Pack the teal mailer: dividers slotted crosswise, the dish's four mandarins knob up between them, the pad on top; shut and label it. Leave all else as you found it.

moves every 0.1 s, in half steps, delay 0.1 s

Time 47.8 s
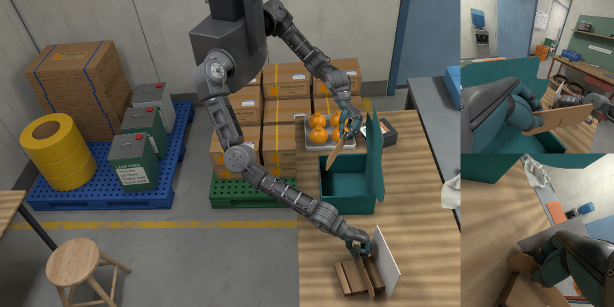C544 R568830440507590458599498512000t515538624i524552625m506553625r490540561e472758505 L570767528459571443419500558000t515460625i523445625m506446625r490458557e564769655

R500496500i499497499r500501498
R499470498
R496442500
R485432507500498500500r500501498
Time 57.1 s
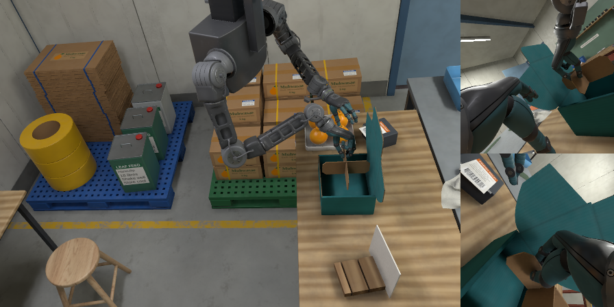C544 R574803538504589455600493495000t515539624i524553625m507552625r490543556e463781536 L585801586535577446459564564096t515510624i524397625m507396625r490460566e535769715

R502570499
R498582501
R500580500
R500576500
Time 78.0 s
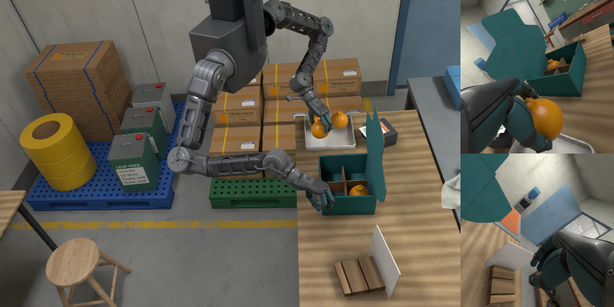C544 R538777457521591464588466467014t515532624i524561626m507561625r490540566e421756507 L558809590512598485439519577069t515496624i524412625m506412625r490458556e575752700

L503460408e519514410
L503468411500504500500e513514412
L502470409499504498500e510510411
L501474405499504498500
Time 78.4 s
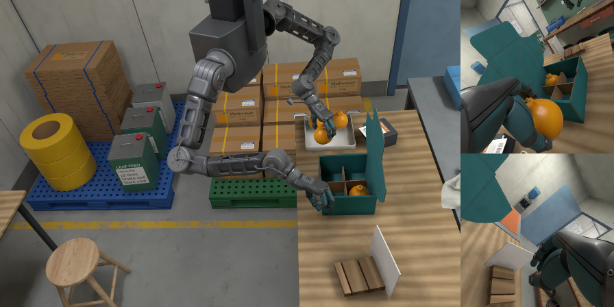C544 R538777457521591464588466467014t515532624i524561626m507561625r490540566e421756507 L558801571511598485441519579069t515496624i524412625m506412625r490457556e579755681

L502476402500504500500
L503480404500504500500
L502482406499504498500e494494416
L501490407497504499500e490492417
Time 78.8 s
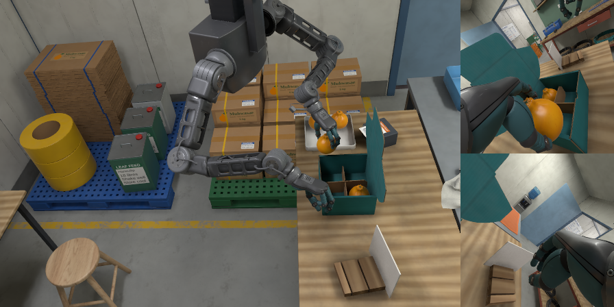C544 R538777456521591464588466467014t515532624i524561626m507561625r490540566e421756507 L559796552511598485444519580069t515496624i524412625m506412625r490457556e579756662

L502496402498504501500e484492415
L501506397500504500500e476496413
L501514393500504500500e470494410
L502526395499504498500e464492414
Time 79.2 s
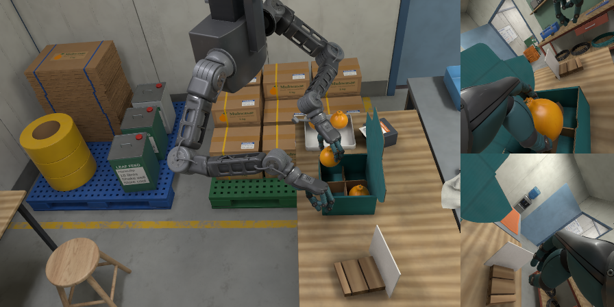C544 R538777457521591464588466467014t515532624i524561626m507561625r490540566e421756507 L559795532510598485446519582069t515496624i524412625m506412625r490457556e575755644

L501530405497504499500e461492423
L500520441
hold
hold
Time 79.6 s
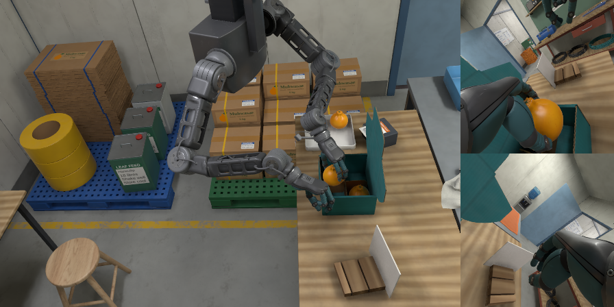C544 R538777456521591464588466467014t515532624i524561626m507561625r490540566e421756507 L558800513510598484448519583069t515496624i524412625m506412625r490457556e568753629

hold
L506532498
L511566498500498500500
L510590501
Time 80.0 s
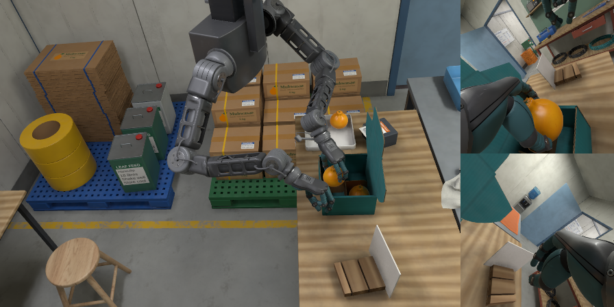C544 R538777456521591464588466467014t515532624i524561626m507561625r490540566e421756507 L559802513510598483448520583069t515496624i524412625m506412625r490457556e567754629

L503590501e473522495
L500590500e472520494
L500584500e470518490
L500566500
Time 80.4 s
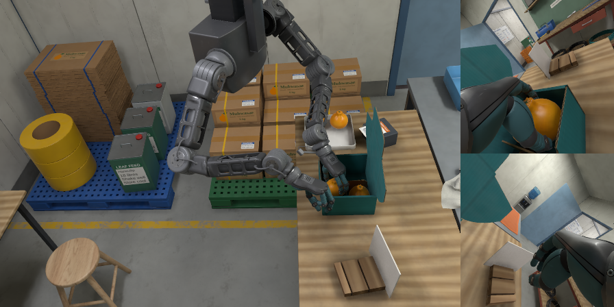C544 R538777457521591464588466467014t515532624i524561626m507561625r490540566e421756507 L560821513510598484447519583069t515496624i524412625m506412625r490457556e562759629

L500548500
L500524500
hold
Lt500482500i500509500
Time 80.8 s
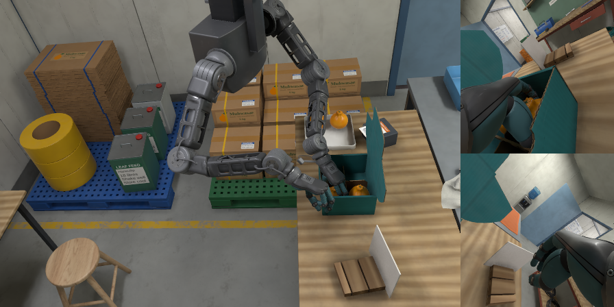C544 R538777457521591464588466467014t515532624i524561626m507561625r490540566e421756507 L560832513510598484447519583069t515496624i524412625m506412625r490457556e557762627

L502498499
hold
hold
Lt501487500i500507500m499506500
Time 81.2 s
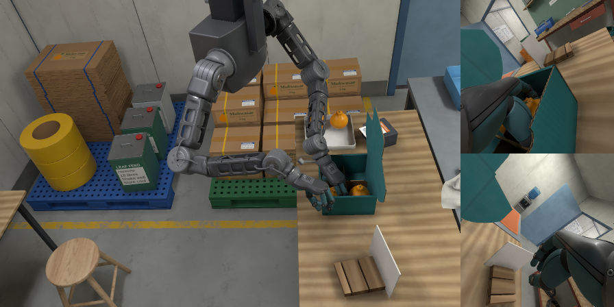C544 R538777457521591464588466467014t515532624i524561626m507561625r490540566e421756507 L560832513510598484447519583069t515496625i524412625m506412625r490457556e557762627

Lt500496500i500502500m500502500
Lt500501500i500499500m500499500
Lt500503500i500497500m500497500
Lt500504500i500495500m500495500
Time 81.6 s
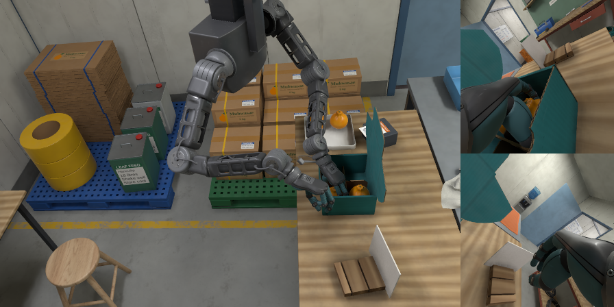C544 R538777457521591464588466467014t515532624i524561626m507561625r490540566e421756507 L560832513510598484447519583072t514498624i524411625m506411625r490457556e557762627

L500500500t500508500i500491500m500491500r500502504
Lt500505500i499493500m500493500r500501505
Lr500501506
Lt501499500r500501506
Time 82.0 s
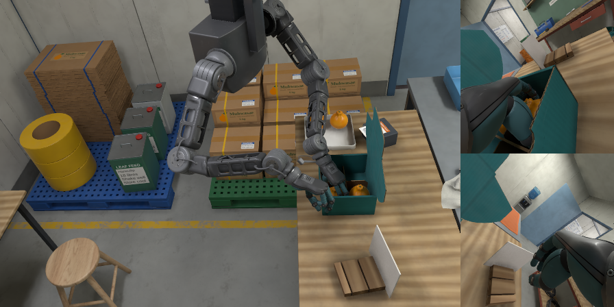C544 R538777457521591464588466467014t515532624i524561626m507561625r490540566e421756507 L560832513510598484447519583088t514505624i524402625m506402625r490458559e557761627

hold
Lr500501503
hold
hold
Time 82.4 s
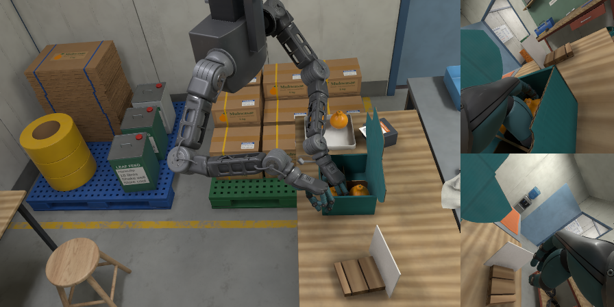C544 R538777457521591464588466467014t515532624i524561626m507561625r490540566e421756507 L560832513510598484447519583088t515504624i524401625m506401625r490460566e557762627

L499486503
L498468504
L499444503
L502424499e533480507
L503410501e538474507
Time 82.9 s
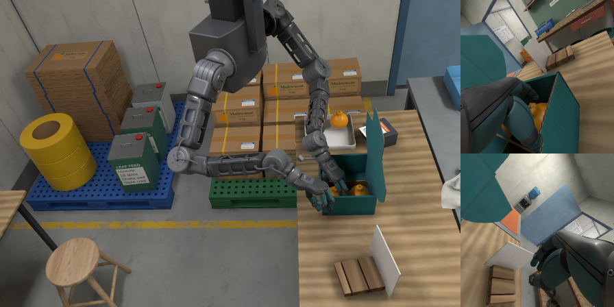C544 R538777457522591464588466467014t515532624i524561626m507561625r490540566e421756507 L560826513511598484447519583088t515504624i524401625m506401625r490460566e560761629

L505408508e538474512
L508422531e540482529
L514444555e542492552
L518466581501498502500e543500572
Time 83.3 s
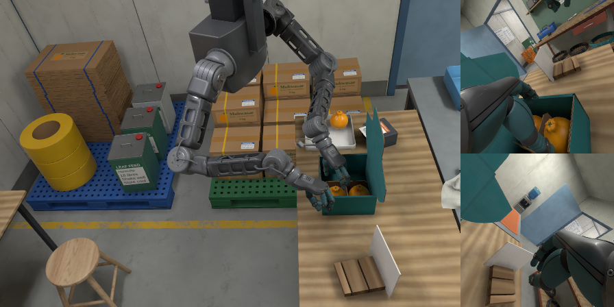C544 R538777456522591464588466467014t515532624i524561626m507561625r490540566e421756507 L561808516510598483447520583088t515504624i524401625m506401625r490460566e568756632

L520480596501496502500e541502588
L522488607e539500599
L524492610500496500500e533496605
L523496608
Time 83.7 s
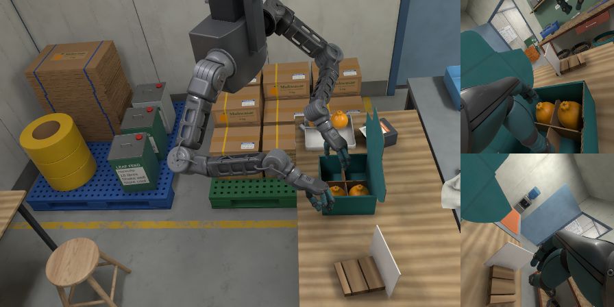C544 R538777456522591464588466467014t515532624i524561626m507561625r490540566e420756507 L565803534510598484446519582088t515504624i524401625m506401625r490460566e576756649

L522498602
L521502598503498501500
L521504598503496501500e509482593
L522506599500496500500e504476597
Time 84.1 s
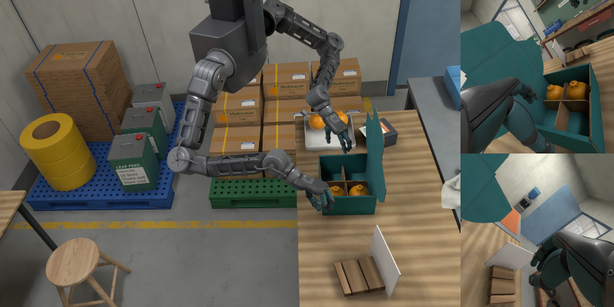C544 R538777457522591464588466467014t515532624i524561626m507561625r490540566e421756507 L570802555511598484444519581088t515504624i524401625m506401625r490460566e581755670

L522506602500496500500e500470602
L522508602e495466600
L522508602
L524508601500498500500
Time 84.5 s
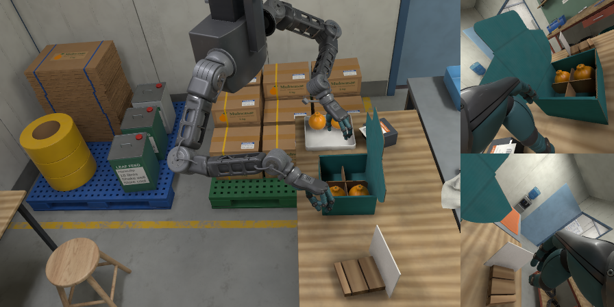C544 R538777457522591464588466467014t515532624i524561626m507561625r490540566e421756507 L575803576511598484442519579088t515504624i524401625m506401625r490460566e581749691

L522508599500496500500
L520512596
L519514594500496500500
L521518600
